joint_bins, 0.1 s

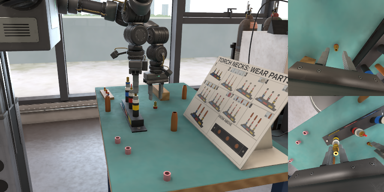R joints 107 5 -130 117 -49 -1 -151, 421 -97 150, 0 0 -100, 24 97 0, 19. L joints 82 3 -111 70 -67 -1 79, 550 61 58, 0 0 -100, -98 -19 0, 42. Torso joints 833. Base. Camera 240 -972 414, 23 92 -31, 97 -24 1

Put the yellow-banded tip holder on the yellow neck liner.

127 128 128 127 128 127 128 29 128 128 128 128 128 128 128 97 128 128 128 128
